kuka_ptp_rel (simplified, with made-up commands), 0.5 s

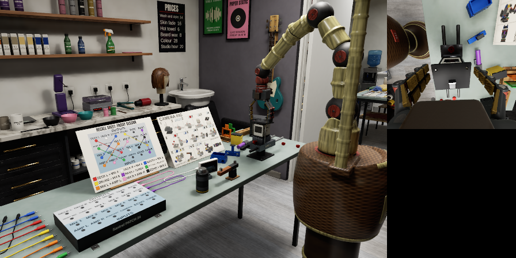R joints 18 1 29 104 0 46 -101, 485 -144 232, -1 0 -100, 99 -11 -1, 114. Torso joints 242. Base. Camera -240 1340 629, 61 -74 -27, -77 -64 -1

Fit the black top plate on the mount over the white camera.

PTP_REL {A1 -0.37, A2 -1.18, A3 -0.72, A4 0.20, A5 -0.08, A6 1.02, A7 0.42}
